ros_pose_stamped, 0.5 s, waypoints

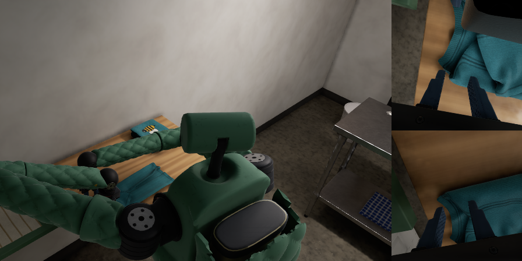R 611 164 871, -7 -1 -100, 17 -98 0, 36. L 508 146 874, 7 2 -100, 18 -98 0, 36. Camera -486 617 2153, 59 -55 -59, -60 -79 13
right_pose: {position: {x: 0.6113, y: 0.1641, z: 0.8712}, orientation: {x: 0.996, y: 0.088, z: -0.035, w: 0.002}}
right_gripper: {position: 0.0362}
left_pose: {position: {x: 0.5077, y: 0.1462, z: 0.8737}, orientation: {x: -0.995, y: -0.089, z: -0.036, w: 0.005}}
left_gripper: {position: 0.0359}

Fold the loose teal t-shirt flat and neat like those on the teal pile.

right_pose: {position: {x: 0.6168, y: 0.1647, z: 0.8472}, orientation: {x: 0.996, y: 0.088, z: -0.035, w: 0.002}}
left_pose: {position: {x: 0.5009, y: 0.1455, z: 0.8509}, orientation: {x: -0.995, y: -0.089, z: -0.036, w: 0.005}}
